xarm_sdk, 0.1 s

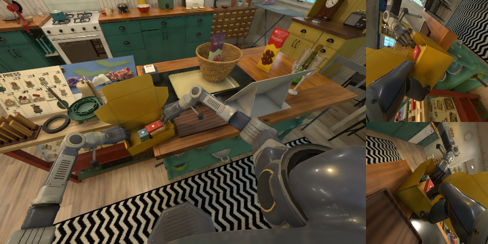R 580 -77 63, 34 26 -90, -30 94 16, 28, tips 15 25 125, 23 68 126, 6 68 125, -10 40 66, -22 39 59. L 550 171 23, 43 -12 -90, -8 98 -18, 4, tips 11 -37 121, 20 -56 124, 4 -55 126, -13 -55 122, -29 -56 110. Base. Head -17 51. Camera 107 -21 637, 60 -18 -78, -29 -96 0
right.set_servo_cartesian([580.5, -77.0, 63.1, 169.9, 23.7, -166.5])
right.set_gripper_position(246)
right.move_thumb(15.1, 25.5, 124.7)
right.move_index(23.4, 68.2, 125.6)
right.move_middle(5.9, 68.4, 125.1)
right.move_ring(-9.9, 39.8, 65.5)
right.move_little(-21.5, 38.8, 59.4)
left.set_servo_cartesian([550.4, 170.8, 23.3, -168.9, 24.1, -170.6])
left.set_gripper_position(31)
left.move_thumb(10.7, -36.8, 121.3)
left.move_index(19.6, -55.8, 123.7)
left.move_middle(4.5, -54.8, 126.3)
left.move_ring(-13.1, -55.1, 121.6)
left.move_little(-29.1, -56.1, 110.0)
base.move(0.0, 0.0, 0.0)
head.move(-16.8, 51.3)

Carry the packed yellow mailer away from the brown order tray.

right.set_servo_cartesian([580.1, -76.3, 62.4, 169.9, 23.7, -166.5])
right.set_gripper_position(155)
right.move_thumb(15.1, 31.5, 124.7)
right.move_index(23.4, 62.2, 125.6)
right.move_middle(5.9, 63.4, 125.1)
right.move_ring(-9.9, 39.9, 65.7)
right.move_little(-21.3, 38.7, 59.5)
left.set_servo_cartesian([550.3, 170.9, 23.8, -168.7, 24.1, -170.5])
left.set_gripper_position(0)
left.move_thumb(10.9, -57.9, 112.3)
left.move_index(19.7, -42.9, 117.8)
left.move_middle(4.9, -47.7, 123.2)
left.move_ring(-12.1, -51.1, 119.7)
left.move_little(-28.9, -54.6, 109.4)
base.move(0.0, 0.2, 0.0)
